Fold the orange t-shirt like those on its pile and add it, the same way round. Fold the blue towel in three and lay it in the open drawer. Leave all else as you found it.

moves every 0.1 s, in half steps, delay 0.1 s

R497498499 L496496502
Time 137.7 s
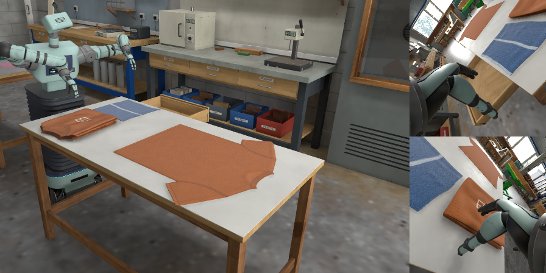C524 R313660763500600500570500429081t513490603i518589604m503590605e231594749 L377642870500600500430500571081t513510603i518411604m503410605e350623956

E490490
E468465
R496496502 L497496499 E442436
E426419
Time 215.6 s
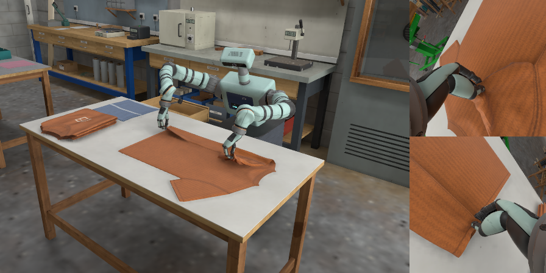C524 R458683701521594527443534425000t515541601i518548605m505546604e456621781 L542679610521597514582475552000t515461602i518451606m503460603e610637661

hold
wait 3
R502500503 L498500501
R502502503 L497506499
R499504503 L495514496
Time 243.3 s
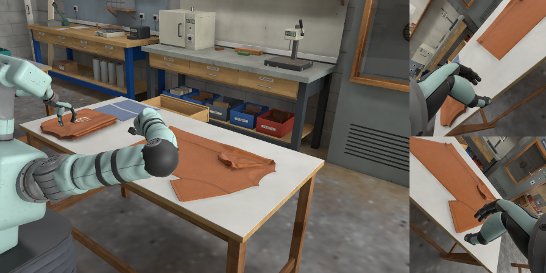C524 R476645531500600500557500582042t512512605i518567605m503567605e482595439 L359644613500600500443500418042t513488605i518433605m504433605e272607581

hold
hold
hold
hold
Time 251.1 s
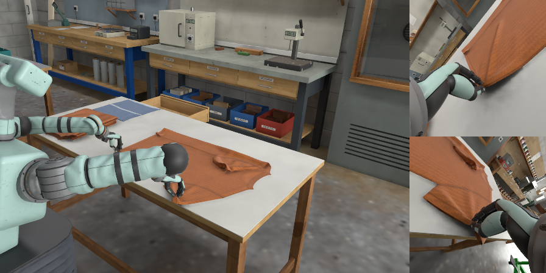C524 R482687538509600504593491535000t514538601i518549605m504548605e486611469 L406687630507599509440512421000t515462602i518451605m503457602e315643596

R470496462500496500500e489452508 L469498461
R469498461499496498500e486448518 L470496462
R470496462497496500500e479444525 L470496462502500499500e489500498
R473498466498496501500e475444530 L471498464
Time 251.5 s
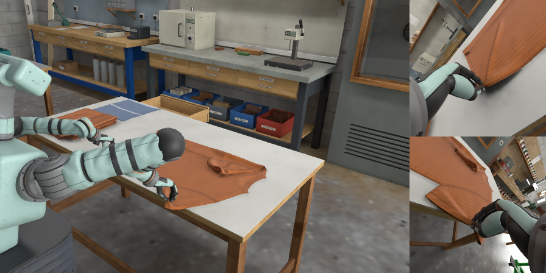C524 R476687530509599505592490538000t514538601i518549605m504548605e484601470 L399686622508599511440513421000t515462602i518451605m503457603e308643595

R475496469e470442537 L475498469
R477496475500498500500e466446545 L480498472500500500500
R482496478497498500500i498477488e464454546 L482498478502500499500
R490496483e475470530 L488496484
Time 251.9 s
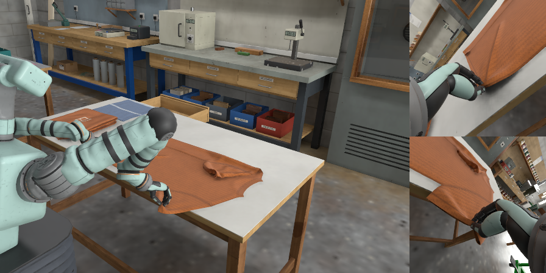C524 R471687524509599505591490541000t514538601i518549605m504548605e478589477 L395686616509599512441515421000t515462602i518451605m503457603e302643594

R493496490 L492496489
R496496495 Lt503472482
L498498497
hold
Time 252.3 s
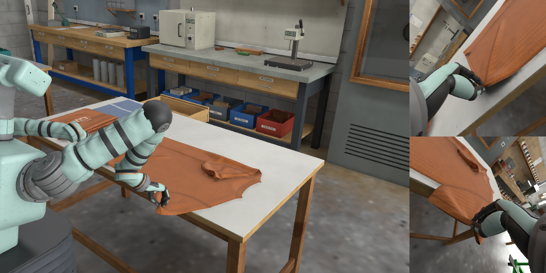C524 R470686522509600504591490541000t514538601i518549605m504548605e474584480 L393686614509599512440515421000t515462602i518451605m503457603e300643594

R499498498
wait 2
R500484497500496500500 L500492500
R500472497501492502500e509494461 L500486500498500501500
R500464500500492503500e514500448 L502482499497500502500
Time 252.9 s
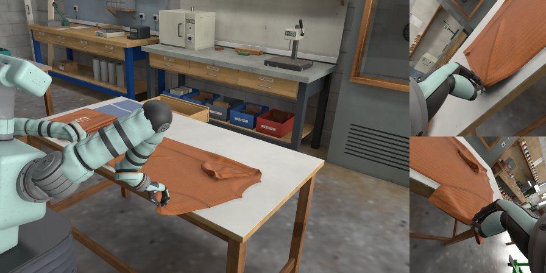C524 R470685522509600504590491542000t514538601i518549605m504548605e474584479 L393686614509599512440515421000t515462602i518451605m503457603e300643594

R504462502500492503500e513500446 L502482499
R506460505500492503500e510500446 L503482500497500502500
R507458510498490504500t504528483e509502447 L502482503495500504500
R509458513496490505500e508506450 L504482505495500504500
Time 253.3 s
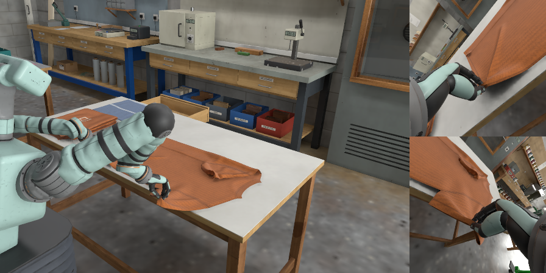C524 R471677523506600504588493547000t514538601i518548605m504548605e477583466 L394683614507599510440512421000t515462602i518451605m503457603e301640595

R512454516498490504500e506506456 L505480506497500502500
R517456520498490504500i498476488m500488494e504506465 L506482508495500504500
R519456523496490505500e506508471 L509480509495500504500
R523454528497488507500e506512478 L509480513495500506500
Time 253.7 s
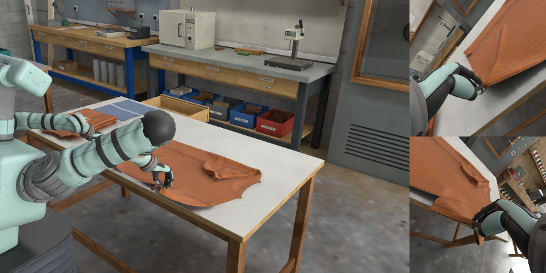C524 R474668527503600502584497554000t514538602i518549605m504548605e478584456 L395680616505600506440508420000t515462602i518451605m503457602e303638596

R525456531497488507500t504529482i498475487m501490495e506512488 L511480515495500506500
R527460534496488505500e502504503 L512484513494500505500
R530460538496488505500 L513484515494500505500
R532460544495488506500i498474486m502492496 L513482518494500505500
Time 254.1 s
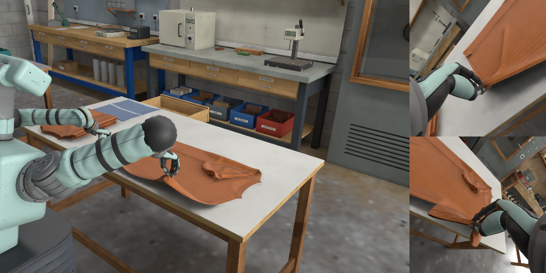C524 R479660534498600498579503562000t514539602i518549606m502543603e479585453 L397676619500600501440501420000t515462602i518451605m503457602e308635597

R536464546495486506500t504529481 L514484519494500505500
R538466549495486506500 L515486521492500506500
R540470552495488506500 L515486521492500506500
R543474556495488506500m500491495 L518488522492500506500
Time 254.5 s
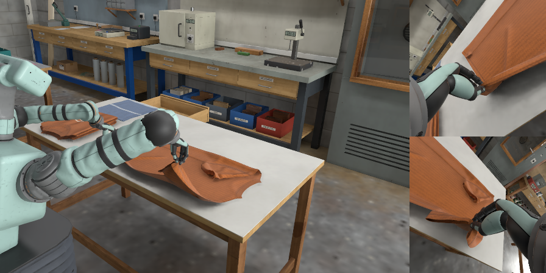C524 R487652544493600493572510569000t516539602i518549606m504543603e479584459 L401674624496600495440494420000t515462602i518451605m503457602e314633597

R544480557493486507500 L518490524492500506500
R545484559492486506500 L519492526492500506500
R543486556494488505500 L518494522492500506500
R525492534497492502500 L511496512
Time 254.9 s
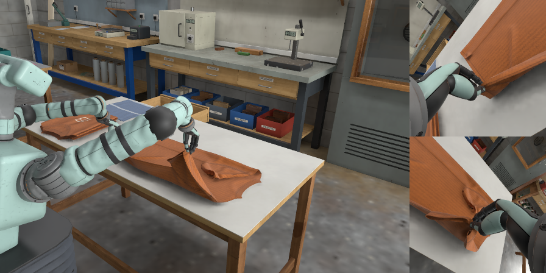C524 R497648557488598486564518575000t517539602i518549606m506543604e478586473 L405672629491599488440485421000t515462602i518451605m503457602e322632597

hold
hold
hold
hold
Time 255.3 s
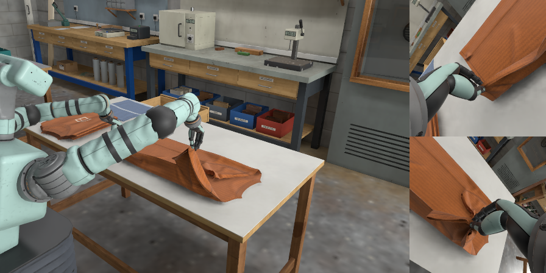C524 R500647562487598484561521577000t517539602i518549606m506543604e477588478 L406672631490599486440483422000t515462602i518451605m503457602e325631597

hold
L498500501
R497498500
hold
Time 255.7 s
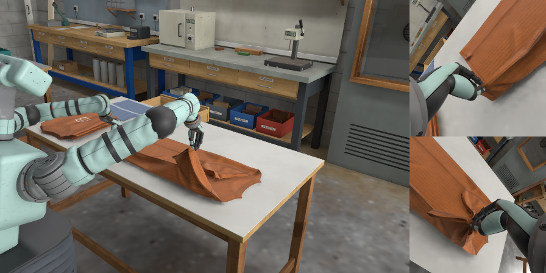C524 R500647562487598484561520577000t517539602i518549606m506543603e477588478 L406672631490599486440483422000t515462602i518451605m503457602e325631597

hold
hold
hold
R496498495 L498498497 B501500500
R494496492 L495498494 B503500500
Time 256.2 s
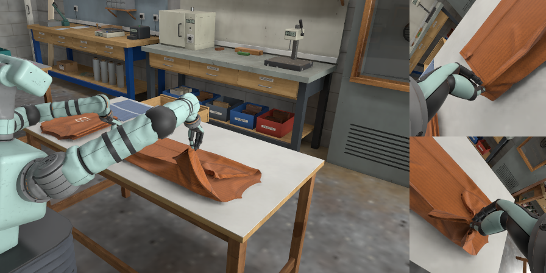C524 R500647562487598484561520577000t517539602i518550606m506542603e477588478 L406672631490599486440483421000t515462602i518451605m503457602e325631597

R494496492 L491496491 B504500500
R493498490 L490498490 B506500500
R489498485 L491496487 B507500500
R488498484 L489496485 B509500500
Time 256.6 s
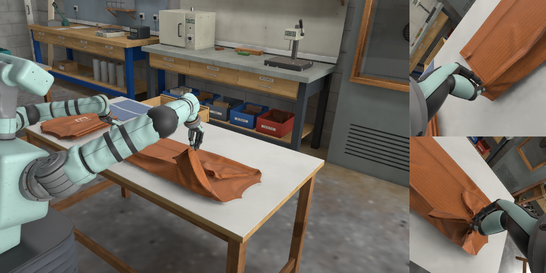C524 R500647562488598484561520577000t517539602i518550606m506542603e478587478 L406672631490599486440483421000t515462602i518451605m503457602e324632599

R486496481 L486496481 B510500500
R486496481 L486498481498500501500 B511500500
R484496477 L483498480 B512500500
R482498476 L482496476 B513500500
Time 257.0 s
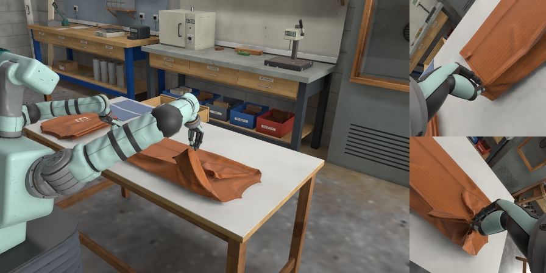C524 R500647562488598484561520577000t517539602i518550606m506542603e481586477 L406672631490598486441483421000t515462602i518451605m503457602e323631603

R481498477 L481496474 B514500500
R480496475 L481498474 B515500500
R480496472 L481498474 B516500500
R480496472e498492484 L480496475 B516500500
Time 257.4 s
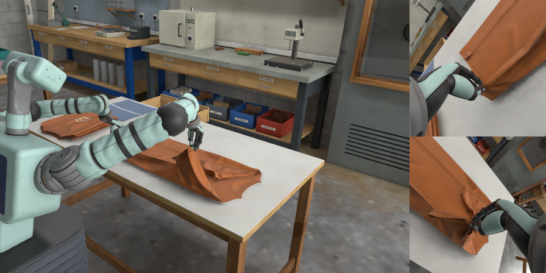C524 R500647562488598484561520577000t517539602i518550606m506542603e485585477 L406672631490598486441483421000t515462602i518451605m503457602e322631608

R480496472 L480496472 B516500500
R479496471 L479498471 B516500500
R479498471 L479498471 B517500500
R480498472 L480496472 B516500500
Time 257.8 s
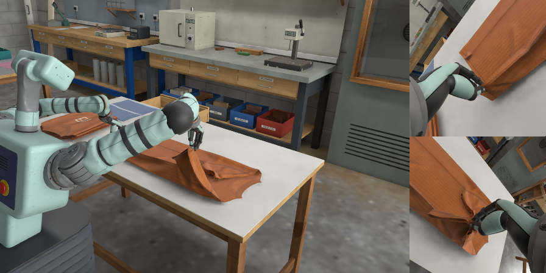C524 R500647562488598485561520577000t517539602i518550606m506542603e489583477 L406672631490599486440483422000t515462602i518451605m503457602e322630613

R481498474 L481496474 B516500500
R480496472 L478496474 B516500500
R481496474 L481498474 B515500500
R482496476 L482498476 B513500500
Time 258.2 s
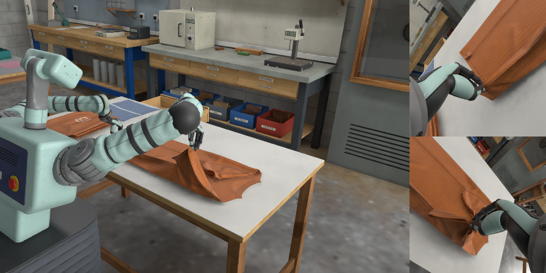C524 R500647562488598484561520577000t517539602i518550606m506542603e494583477 L406672631490598486440483422000t515462602i518451605m503457602e321629619

R484496477 L484496477 B513500500
R484496477 L485496479 B512500500
R484498482 L487496482 B511500500
R488496484 L488496484 B510500500
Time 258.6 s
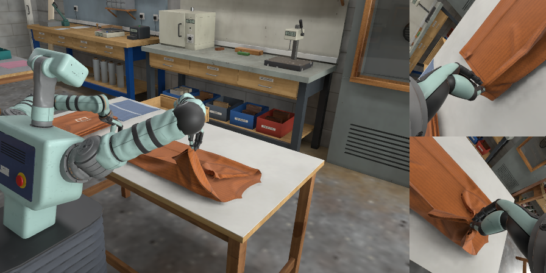C524 R500647562487598484561520577000t517539602i518550606m506542603e497584477 L406672631490598486441483422000t515462602i518451605m503457602e321628623

R489496485 L489496485 B508500500
R489498488 L489498488 B507500500
R492496489 L491496487 B506500500
R494496492 L494496492 B504500500
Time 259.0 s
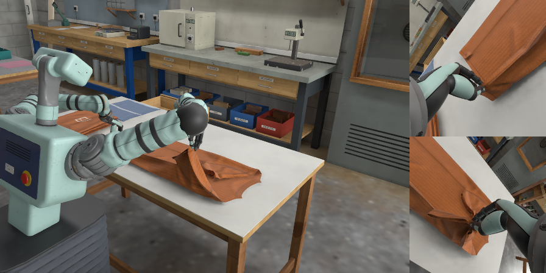C524 R500647562487598484561520577000t517539602i518550606m506542603e499584477 L406672631490598486440483422000t515462602i518451605m503457602e322627626

R495498494
R496496495 L498496497
hold
hold
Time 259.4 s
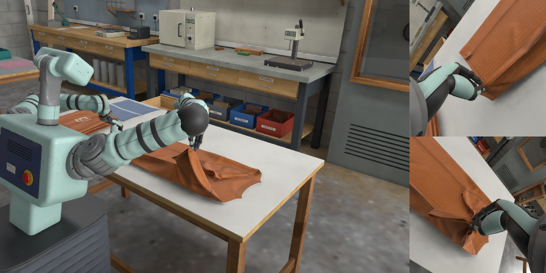C524 R500647562487598484561520577000t517539602i518550606m506542603e500585477 L406672631489598486441482422000t515462602i518451605m503457602e322627627

hold
hold
hold
hold
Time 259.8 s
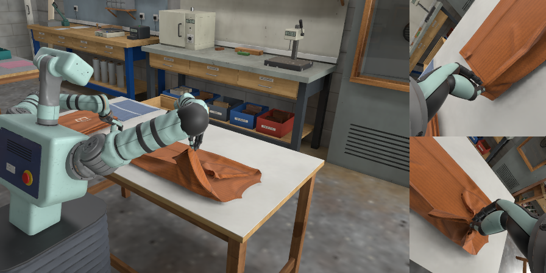C524 R500647562487598484561520577000t517539602i518550606m506542603e500585477 L406672631489598486441482422000t515462602i518451605m503457602e322627627

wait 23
R511496519 L503496508497500502500
R526496540500498500500 L510498517492500506500
R532502548498498501500 L515500521491500509500
R534506547498498501500 L515502521491500509500
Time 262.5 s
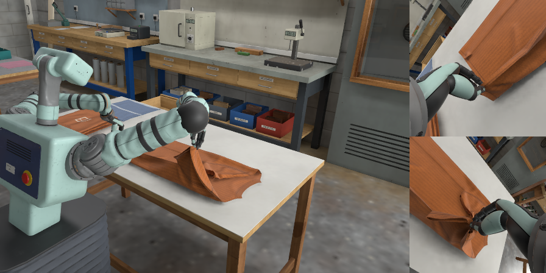C524 R503647566487598484560521577000t517539602i518550606m506542603e500584482 L407672633487598483441479422000t515462602i518451605m503457602e324627627

R533508543500498500500 L514504519490500507500
R531512539500496500500 L513504518490500507500
R529516536500496500500 L512504516490500507500
R529520536500496500500 L512506516490500507500
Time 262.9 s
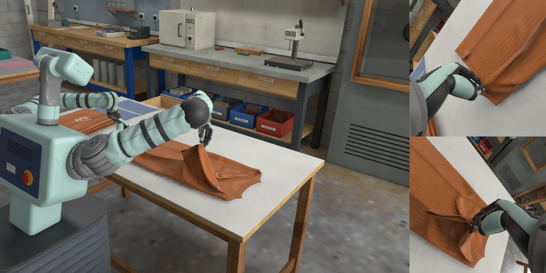C524 R510650576486597482558523578000t517539602i518550606m506542603e500585493 L410673637481595475443469424000t515462602i518451605m503457602e330627628

R525524534498496501500 L512508516492498506500
R523526532 L512510513493500507500
R523528528500498500500 L508510511491500509500
R518530524498496501500 L507510510490500507500
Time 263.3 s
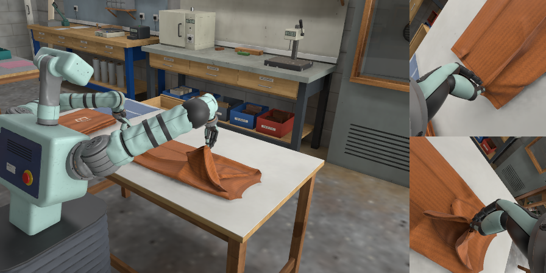C524 R516656584486597480556525579000t517539602i518550606m506542603e501589502 L413676641476592468445460427000t515462602i518451605m503457602e336629628

R515530521498496501500 L509510509492500506500
R513532518500496500500 L506512508492500506500
R511532515500496500500 L505512506492500506500
R509532513498496501500 L504512505492500506500
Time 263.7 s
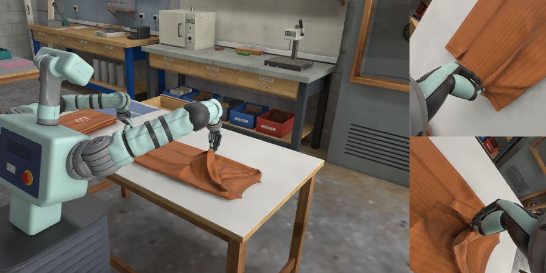C524 R520663590485596478553527580000t517539602i518550606m506542603e501595509 L415679643471588461447452430000t515462602i518451605m503457602e341630628

R507530510 L502512503493500507500
R505530506498498501500 L502512503495500506500
R504528505498498501500 L501510502494500505500
R502528503499498498500 L500510500494500505500
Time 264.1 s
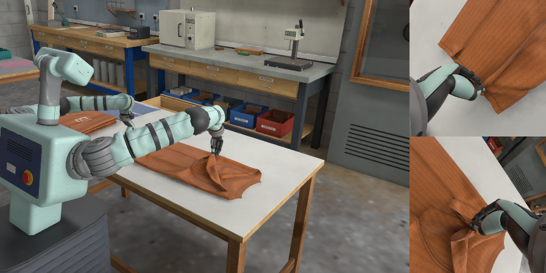C524 R522671592484596476551529581000t517539602i518550606m506542603e501600514 L416682644467584456450445433000t515462602i518451605m503457602e346631628

R501526502499498498500 L498508501494500505500
R499522498500498500500 L498506501495500504500
R497512500 L500504500497500502500
hold
